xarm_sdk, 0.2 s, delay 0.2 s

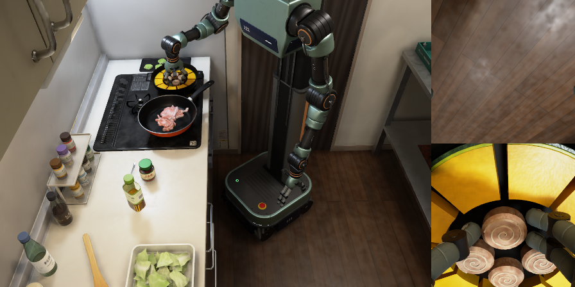R 327 -391 927, -6 -14 -99, 91 -42 0, 41, tips 0 -29 145, 12 28 147, -12 29 146. L 140 316 555, 10 9 -99, -99 4 -9, 126, tips 0 75 145, 12 -74 147, -12 -74 147. Base. Camera 1020 1031 2063, -38 -59 -72, -82 58 -5
right.set_servo_cartesian([327.0, -390.9, 926.9, 179.9, 8.7, 65.0])
right.set_gripper_position(273)
right.move_thumb(0.0, -29.1, 145.4)
right.move_index(11.5, 28.4, 146.8)
right.move_middle(-11.5, 28.5, 146.3)
left.set_servo_cartesian([140.0, 316.3, 554.6, -174.6, 5.6, -91.5])
left.set_gripper_position(850)
left.move_thumb(0.0, 75.1, 145.5)
left.move_index(11.5, -74.1, 146.5)
left.move_middle(-11.5, -74.1, 146.5)
base.move(0.0, 0.0, 0.0)

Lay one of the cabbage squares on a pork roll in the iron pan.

right.set_servo_cartesian([327.5, -390.9, 948.4, 179.8, 8.2, 65.0])
right.set_gripper_position(281)
right.move_thumb(0.0, -30.2, 145.4)
right.move_index(11.5, 29.6, 146.8)
right.move_middle(-11.5, 28.9, 146.3)
left.set_servo_cartesian([139.9, 316.2, 554.7, -174.6, 5.6, -91.5])
base.move(0.0, -0.1, 0.0)
